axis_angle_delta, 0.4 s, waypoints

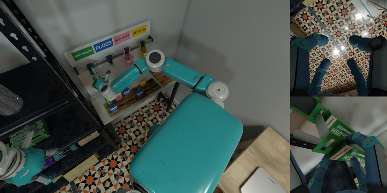R 628 -18 281, 85 -20 -49, -47 11 -87, 124, tips 0 -98 105, 24 0 124, 0 39 123, -24 0 124. L 294 359 516, 1 0 -100, 0 -100 0, 48, tips 0 31 123, 30 0 124, 0 -30 124, -30 0 124. Base. Camera 61 186 976, 33 -39 -86, -75 -67 1

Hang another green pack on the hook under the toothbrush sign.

right position: 0.6 -0.1 0.0; rotation: 0.16 -0.58 0.80 0.2; gripper: 12.4; thumb: 0.0 -0.1 0.0; index: -0.9 0.0 -0.3; middle: 0.0 0.1 0.0; ring: 1.0 0.0 -0.3
left position: 0.0 0.0 0.0; gripper: 4.8; thumb: 0.0 0.0 0.0; index: 0.0 0.0 0.0; middle: 0.0 0.0 0.0; ring: 0.0 0.0 0.0
base: 0.0 0.0 0.0
